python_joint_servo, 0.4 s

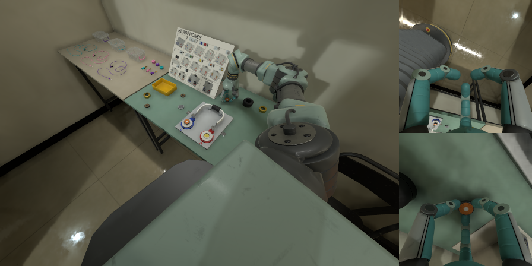R joints 55 68 -61 63 -129 97 122, 450 -609 15, 0 0 -100, 93 37 0, 26, tips 0 -20 146, 19 11 146, -18 11 146. L joints 74 80 -60 134 -127 128 74, 314 369 200, 0 0 -100, 43 91 0, 22, tips 0 19 133, 17 -10 132, -17 -9 133. Torso joints 360. Base. Head -41 55. Camera 78 -48 583, 42 -37 -82, -66 -75 0
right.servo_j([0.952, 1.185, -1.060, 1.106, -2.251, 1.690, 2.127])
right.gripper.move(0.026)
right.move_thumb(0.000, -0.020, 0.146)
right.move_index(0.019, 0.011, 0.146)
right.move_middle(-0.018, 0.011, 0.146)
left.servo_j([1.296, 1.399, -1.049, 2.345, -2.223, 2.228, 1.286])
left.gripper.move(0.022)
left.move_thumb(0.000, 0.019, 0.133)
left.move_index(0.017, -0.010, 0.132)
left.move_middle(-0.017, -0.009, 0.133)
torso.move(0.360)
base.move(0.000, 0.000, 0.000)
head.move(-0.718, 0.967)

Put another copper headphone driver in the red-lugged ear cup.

right.servo_j([1.071, 1.249, -1.086, 1.218, -2.301, 1.846, 2.088])
right.gripper.move(0.011)
right.move_thumb(0.000, -0.011, 0.142)
right.move_index(0.007, 0.004, 0.141)
right.move_middle(-0.008, 0.004, 0.141)
left.servo_j([1.296, 1.400, -1.049, 2.346, -2.222, 2.227, 1.287])
left.move_thumb(0.000, 0.018, 0.133)
left.move_middle(-0.016, -0.009, 0.133)
head.move(-0.716, 0.967)
